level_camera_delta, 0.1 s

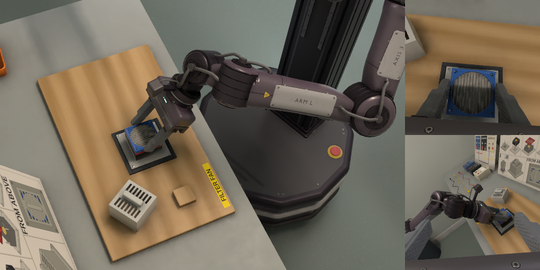R -69 934 998, 21 31 -93, -91 41 -7, 110. L -42 1212 725, -56 79 -26, -43 0 90, 59. Base. Camera 1276, 6 86 51, 100 -7 0

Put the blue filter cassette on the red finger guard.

R500500500 L500500500500500500519 B500500500
